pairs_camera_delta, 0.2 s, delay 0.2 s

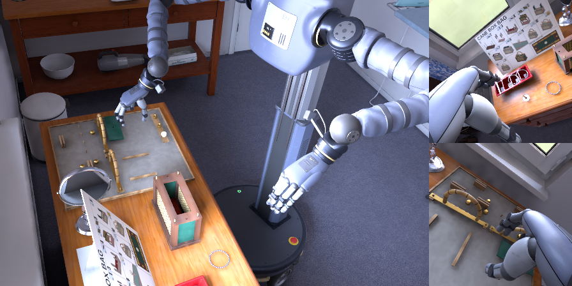R -296 -84 1633, -4 79 62, -94 19 -29, 61, tips 15 9 125, 24 85 125, 6 86 125, -10 40 66, -21 39 60. L 193 132 1140, -9 74 66, 86 -28 43, 96, tips 15 12 123, 21 -106 124, 4 -106 125, -13 -107 122, -28 -104 102. Base. Camera 1202, 9 -74 -67

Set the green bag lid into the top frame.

R: position x=-48 y=-38 z=+81 rotation rx=+2.3 ry=-0.6 rz=+2.2 grip=+1 thumb thumb_x=+0 thumb_y=+0 thumb_z=+0 index index_x=+0 index_y=+0 index_z=+0 middle middle_x=+0 middle_y=+0 middle_z=+0 ring ring_x=+0 ring_y=+0 ring_z=+0 little little_x=+0 little_y=+0 little_z=+0 | L: position x=+0 y=+0 z=+0 | base forward=+0 left=+0 turn_left=+0.0
